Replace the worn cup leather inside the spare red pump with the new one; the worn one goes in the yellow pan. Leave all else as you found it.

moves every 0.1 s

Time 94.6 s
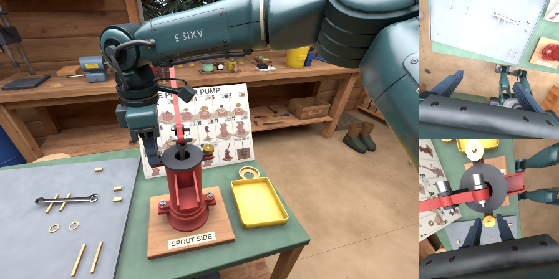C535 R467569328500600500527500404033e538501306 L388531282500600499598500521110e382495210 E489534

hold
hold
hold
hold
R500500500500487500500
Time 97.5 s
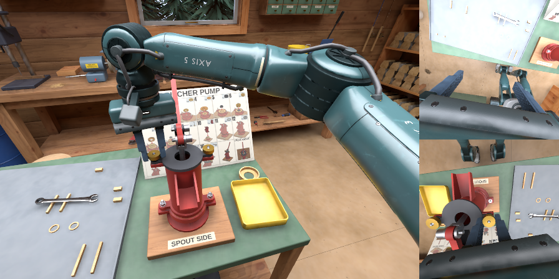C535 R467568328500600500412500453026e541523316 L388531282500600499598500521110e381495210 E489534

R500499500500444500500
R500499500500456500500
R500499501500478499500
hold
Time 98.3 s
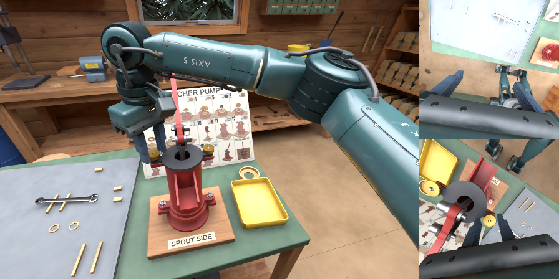C535 R467568328500600500446500416035e541525316 L388531282500600499598500521110e382495210 E489534

R500501499
R500501499500504500500
R500501500500524500500
R500500500501544500500
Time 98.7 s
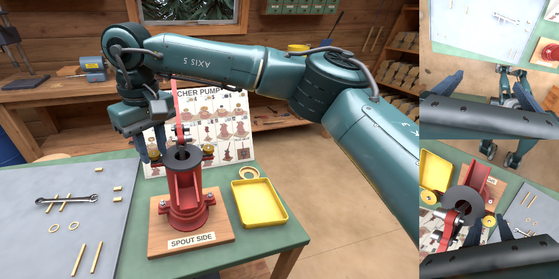C535 R467568328500600500434500425033e541525316 L388531282500600499598500521110e382495210 E489534

R500500500501554500500
R500500500501556501500
R500500500501557501500
R500500500500557500500
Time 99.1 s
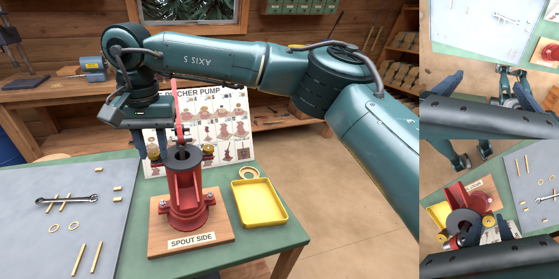C535 R467568328500600500400500506033e541523316 L388531282500600499598500521110e381495210 E489534

R500500500500557500500e499492498
R500500500501557500500
R500500499501556501500
R500500500501556501500
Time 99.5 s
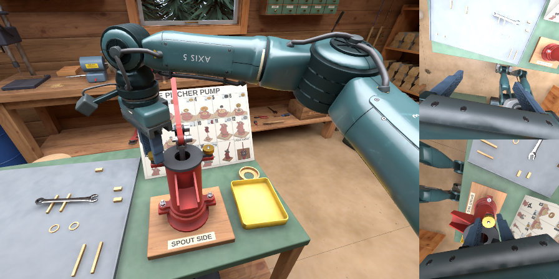C535 R467569328500600500438500578033e541520315 L388532282500600499598500521110e381495210 E489534

R500500500500557500500
R500500500500557500500e500490496
R500500500501556500500
R500499500501556500500
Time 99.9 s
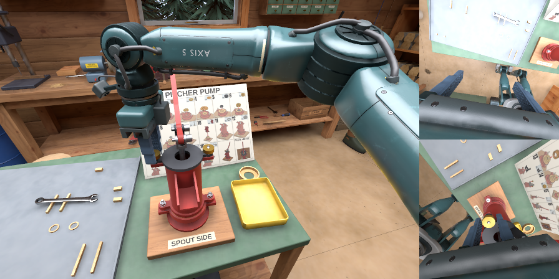C535 R467568328501600500516500599033e541516314 L388531282500600499598500521110e382495210 E489534

R500500500501557501500
R500500500501557501500
R500500500501557500500
R500500499500556500500
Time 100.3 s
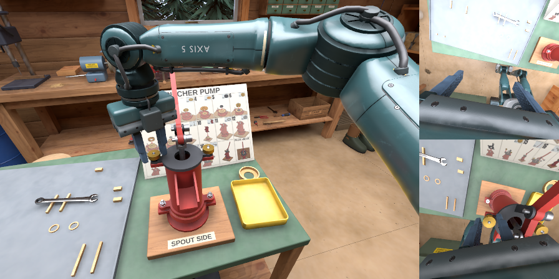C535 R467568328500600500584500554033e541512312 L388531282500600499598500521110e382495210 E489534

R500501500500556500500
R500500500500556500500e498487494
R500500500501557500500
R500500500501557500500
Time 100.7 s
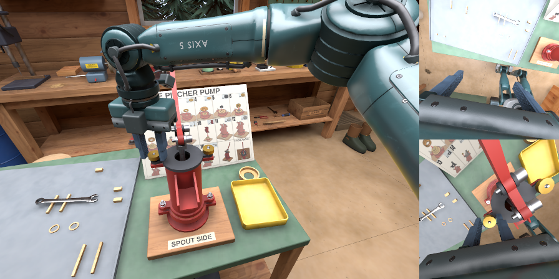C535 R467569328500600500596500473033e540508310 L388532282500600499598500521110e381495210 E489534

R500500500501556500500
R500500500501556500500
R500500500500557500500
R500500500500553500500
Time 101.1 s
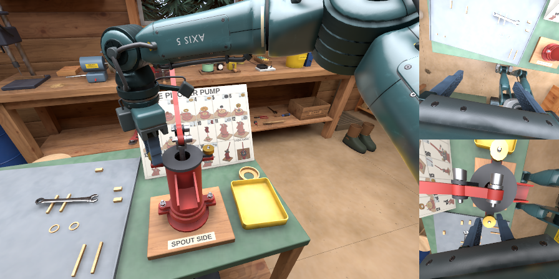C535 R467569328500600500554500416033e539504307 L388532282500600499598500521110e381495210 E489534

R500499500500533500500
R500500500500512500500
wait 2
R500500500500500500500
hold
R500500499500500500488
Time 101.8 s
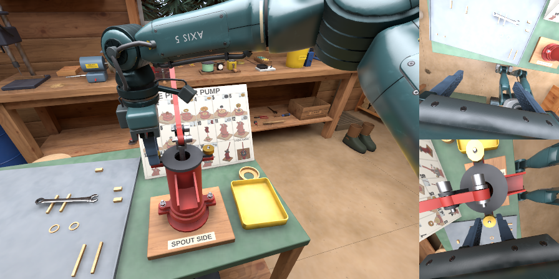C535 R467569328500600500527500404033e538502306 L388532282500600499598500521110e381495210 E489534

hold
hold
hold
R500500500500496500500
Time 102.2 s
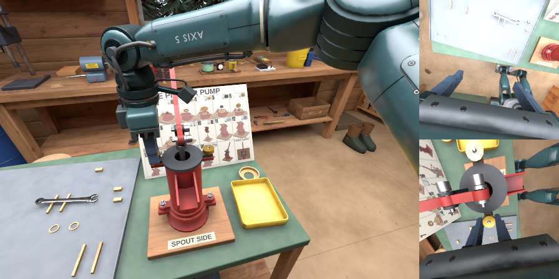C535 R467569328500600500527500404025e538502306 L388532282500600499598500521110e381495210 E489534

R500500500500477500500
R500500501500456500500
R500500501500445500500
R500499501499444500500
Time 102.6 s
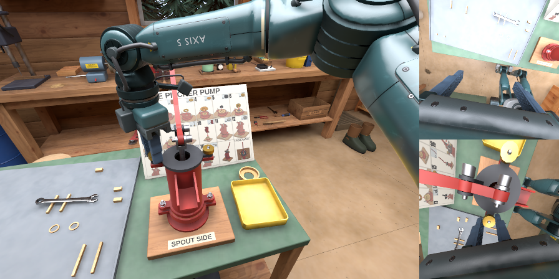C535 R467569328500600500573500431025e539505308 L388532282500600499598500521110e381495210 E489534

R500499501499444500500
R499499501499443500500
R499499501499443500500e501508504
R499499501499444500500
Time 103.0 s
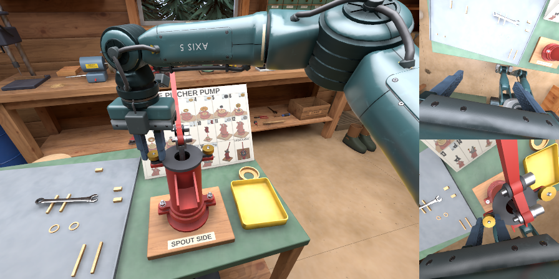C535 R467569328501600500600499497025e540510311 L388532282500600499598500521110e381495210 E489534

R499499501500444500500
R499499501500443501500
R499499501499443500500
R499499501499443500500
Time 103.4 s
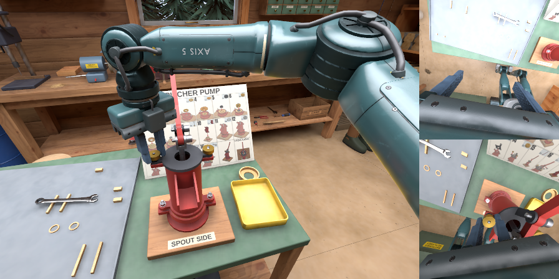C535 R467569328501600500561500579025e541514313 L388532282500600499598500521110e381495210 E489534

R499499501499443501500
R499499501500443501500
R499499501500444500500
R499499501499444500500e499504501
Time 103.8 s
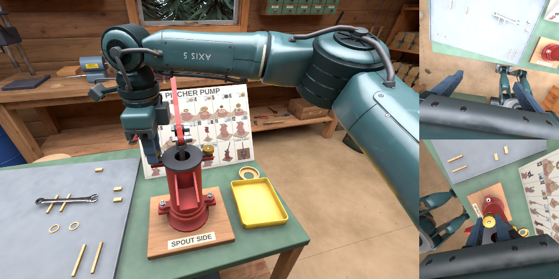C535 R467569328500600500482500598025e541518315 L388532282500600499598500521110e381495210 E489534

R499499501499443500500
R499499501499443500500
R499499501499443500500
R499499500499444500500
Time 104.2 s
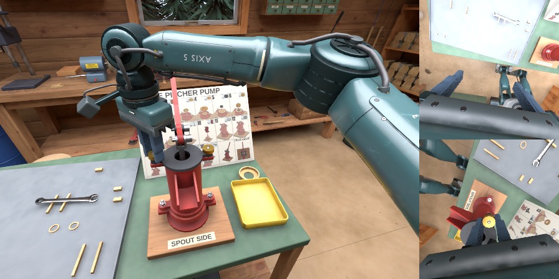C535 R467569328500600500415500553025e541521315 L388531282500600499598500521110e381495210 E489534

R499499500499444500500
R499499500499443500500
R499499500499443499500
R499499500500443499500
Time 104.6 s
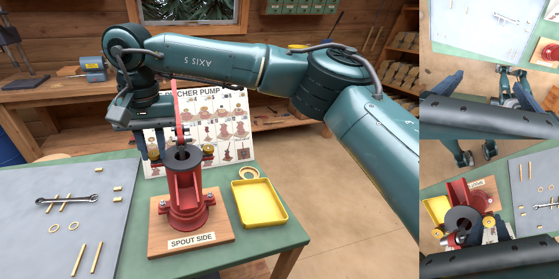C535 R467568328500600500404500472025e541524316 L388531282500600499598500521110e381495210 E489534

R500499500500444500500
R500499501499447500500
R500499501499466499500
R500499501500487500500
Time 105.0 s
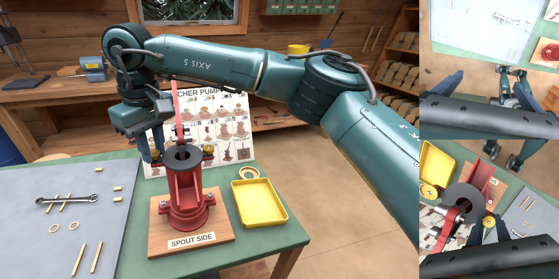C535 R467568328500600500442500419025e541526317 L388531282500600499598500521110e382495210 E489534

hold
hold
R500499501500501500510
R500499501500501500507
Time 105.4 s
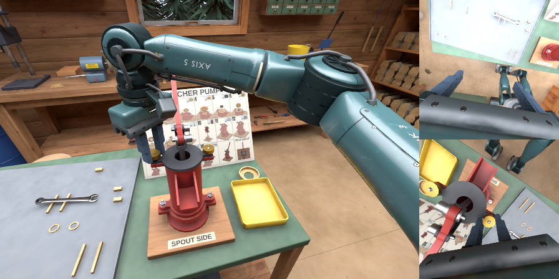C535 R467568328500600500446500416030e541526317 L388531282500600499598500521110e382495210 E489534

hold
hold
R500501499501504500500
R500501499501523500500e501494499
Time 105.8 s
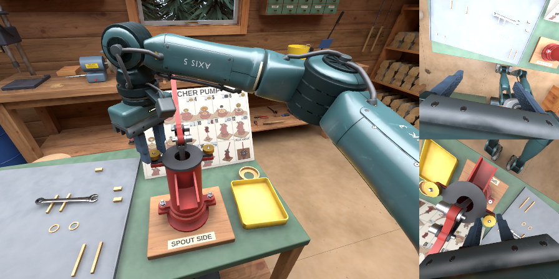C535 R467568328500600500444500417032e541526317 L388532282500600499598500521110e382495210 E489534

R500500500500543500500
R500500500500553500500
R500500500501555500500
R500500500501555500500
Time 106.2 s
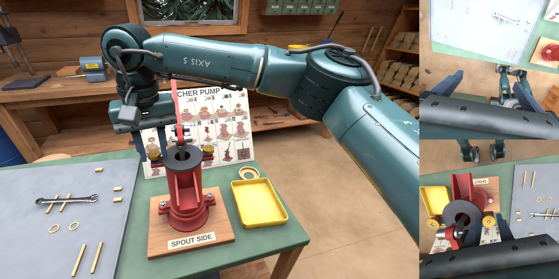C535 R467569328501600500404501474032e541523316 L388532282500600499598500521110e381495210 E489534

R500500500501555501500
R500500500501555501500
R500500500500555501500
R500500500500555500500
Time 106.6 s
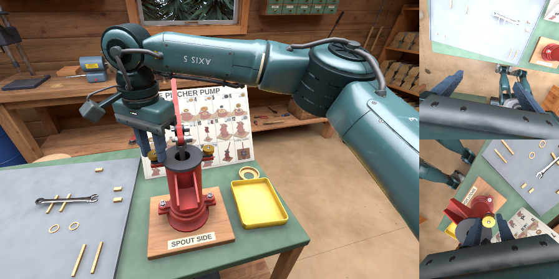C535 R467569328500600500410500543032e541521316 L388532282500600499598500521110e381495210 E489534

R500499500501555500500e500491497
R500500500501556500500
R500500500501555501500
R500500500500555501500
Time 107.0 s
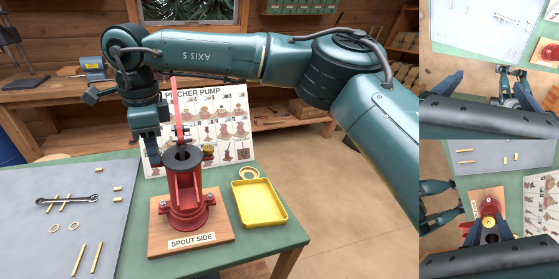C535 R467569328500600500479500598032e541518315 L388532282500600499598500521110e381495210 E489534

R500499500500555500500e500490496
R500500500501555500500
R499500499501555500500
R500500500500555500500
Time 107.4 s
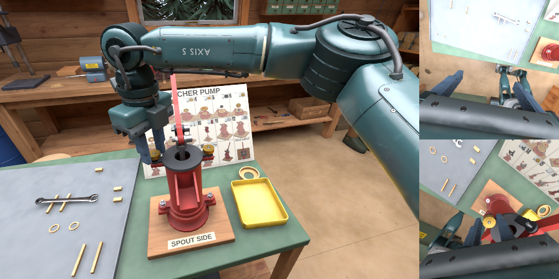C535 R467568328500600500557500582032e541514313 L388532282500600499598500521110e382495210 E489534

R500500501501556500500
R500500500501556500500
R500500499501555500500
R500500500501555501500e499487494
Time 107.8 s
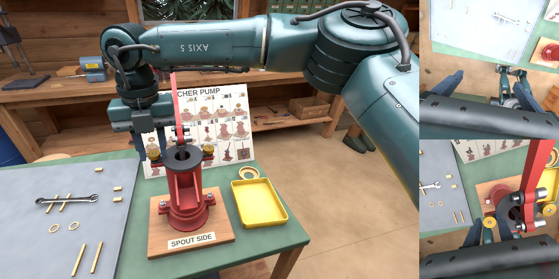C535 R467568328500600500599500514032e541511311 L388532282500600499598500521110e381495210 E489534

R500500500500555501500
R500499500500555500500
R500500500500551500500
R500500500501532500500
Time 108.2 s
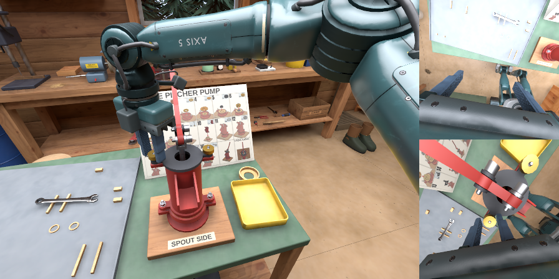C535 R467568328500600500580500440032e540506309 L388532282500600499598500521110e381495210 E489534

R500500500500512500500
hold
R500500500
hold
hold
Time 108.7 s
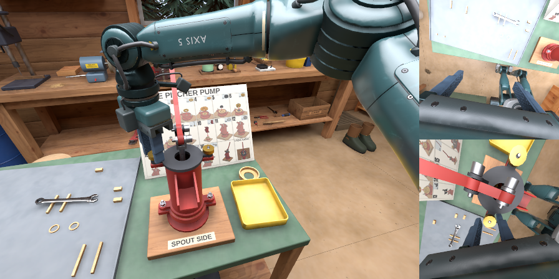C535 R467568328500600500573500431032e540505308 L388532282500600499598500521110e381495210 E489534

R500500500500500500489
hold
hold
hold
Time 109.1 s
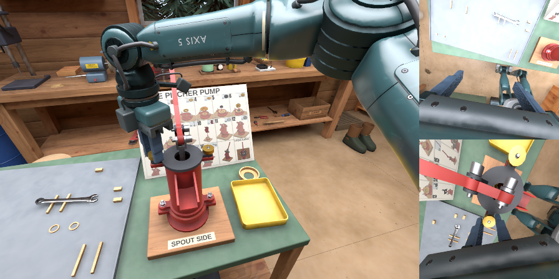C535 R467568328500600500573500431026e540505309 L388532282500600499598500521110e381495210 E489534

R499500501500488500500
R499500501500467500500
R499500501500452500500
R499500501500446500500
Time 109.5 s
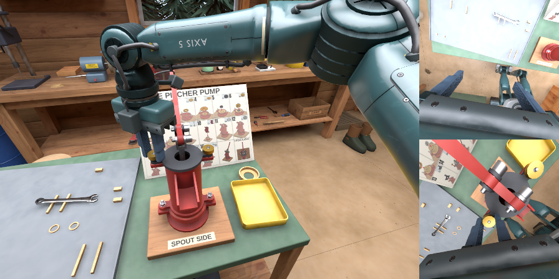C535 R467568328500600500594500466026e540508310 L388532282500600499598500521110e381495210 E489534

R499500501499445500500
R499500501499445500500
R499500501499445500500
R499500501500445500500e501507503
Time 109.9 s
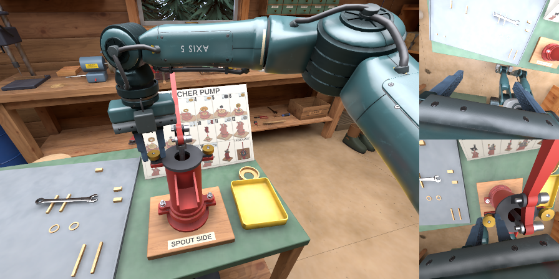C535 R467568328501600500590499544026e541512312 L388532282500600499598500521110e381495210 E489534

R499500501500445501500
R499500501499445501500
R499500501499446500500
R499500501499446500500
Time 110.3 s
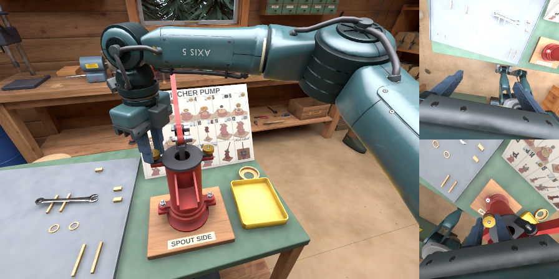C535 R467568328500600500541500591026e541516314 L388531282500600499598500521110e381495210 E489534

R499500501500445500500
R499500501500445500500
R499500501499445500500
R499500501499445500500
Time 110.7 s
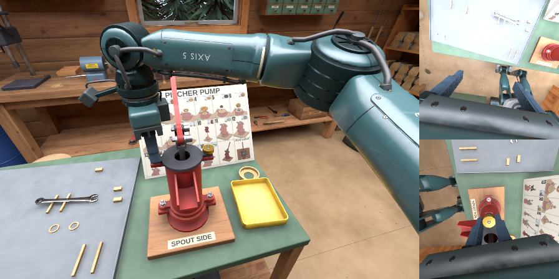C535 R467568328501600500454500589026e541519315 L388531282500600499598500521110e381495210 E489534

R499499501499445500500e500504501
R499499501499446500500
R499499501499446500500
R499499501499445500500
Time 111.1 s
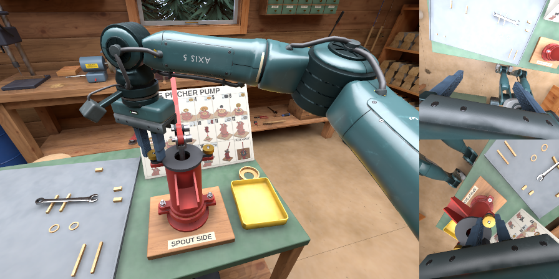C535 R467568328500600500404500529026e541522316 L388531282500600499598500521110e381495210 E489534

R499499501500445500500
R499499501500445500500
R500500501499446500500
R500500501499446500500
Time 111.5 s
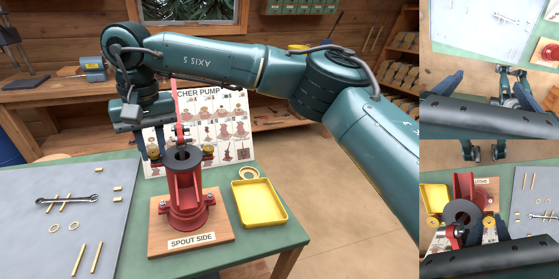C535 R467568328500600500408500460026e541524316 L388531282500600499598500521110e381495210 E489534

R500500501500458500500
R500499501500479500500
R500498500
hold
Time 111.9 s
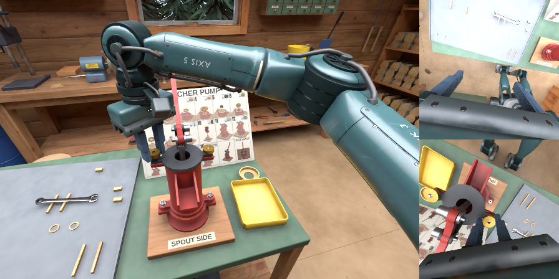C535 R467568328500600500438500422026e541525317 L388532282500600499598500521110e381495210 E489534

hold
hold
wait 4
R500484500
R502469500500502500500
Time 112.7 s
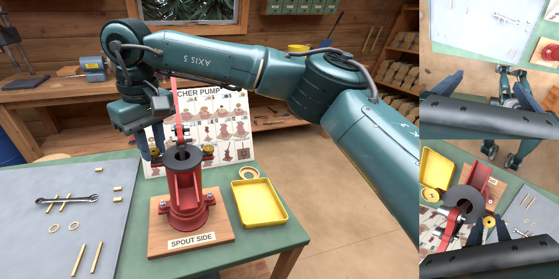C535 R467565328500600499437500422026e540524316 L388532282500600499598500521110e381495210 E489534

R515465499501514500500e512473494
R530472498501529500500e530470494
R543484497500541500500e544480496
R550495496500547500500e550490497
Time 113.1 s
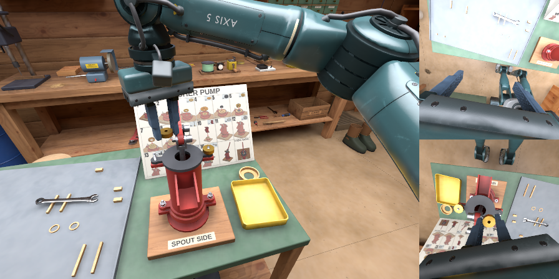C535 R479554328500600500413500451026e551514314 L388532282500600499598500521110e381495210 E489534

R553500496500550500500e553494494
R553500496500551500500
R553501496500551500500
R552503496500551500500
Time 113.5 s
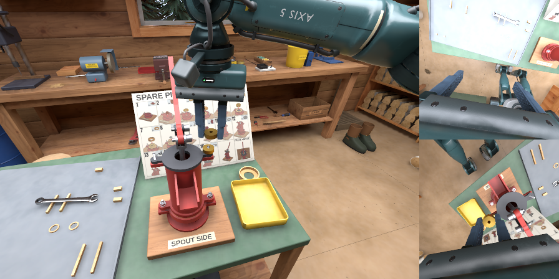C535 R498553326500600500401500514026e574512311 L388531282500600499598500521110e381495210 E489534

R549512494500551500500e547502483
R543522492500550500500e543505482
R531534489500550500500
R519543488500551500500
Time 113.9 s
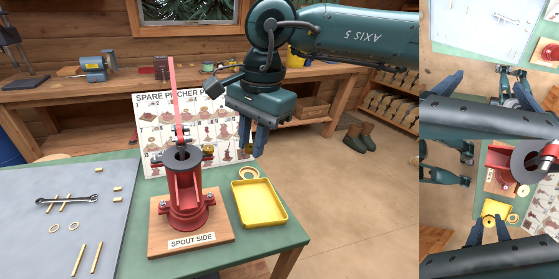C535 R519562323500600500444500583026e592515304 L388532282500600499598500521110e381495210 E489534

R509549488500551500500
R503550488501551500500
R501551488501551500500
R500550488501551500500
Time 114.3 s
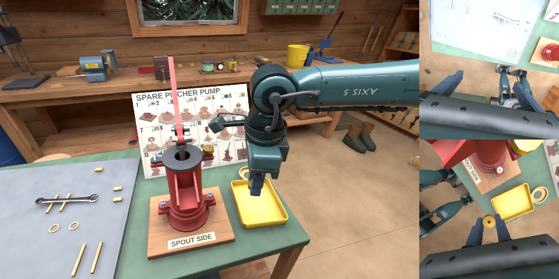C535 R522584318500600500516500599026e595521304 L388532282500600499598500521110e381495210 E489534

R500551488501551501500
R500550488501550501500
R500550489500545501500
R500550492500537500500e493520509
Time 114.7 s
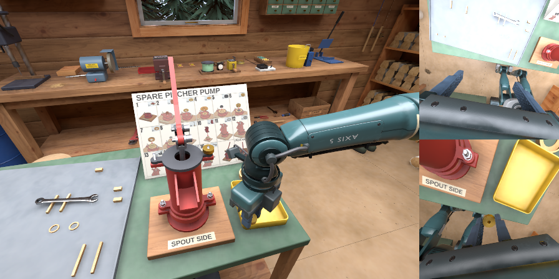C535 R522603313500600500572500570026e594530308 L388532282500600499598500521110e381495210 E489534

R500550495500522500500e490520509
R500546499
R500534500
R500521500
